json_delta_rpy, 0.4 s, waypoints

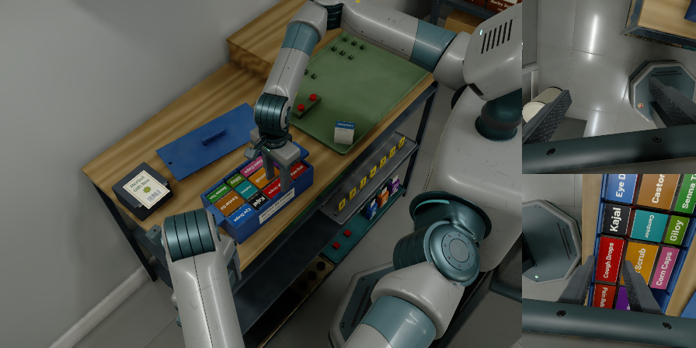R 488 33 95, 0 0 -100, 94 -33 0, 46. L 391 449 271, 0 0 -100, 9 -100 0, 128. Base. Camera 116 669 1087, 34 -51 -79, -88 -47 -8

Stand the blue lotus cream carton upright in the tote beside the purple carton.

{"right": {"position": {"x": -1.5, "y": -5.9, "z": 17.9}, "rotation": {"roll": -0.1, "pitch": 0.1, "yaw": 0.5}, "grip": 0.42}, "left": {"position": {"x": 0.1, "y": 0.2, "z": -0.1}}, "base": {"forward": 0.1, "left": 0.1, "turn_left": 0.0}}
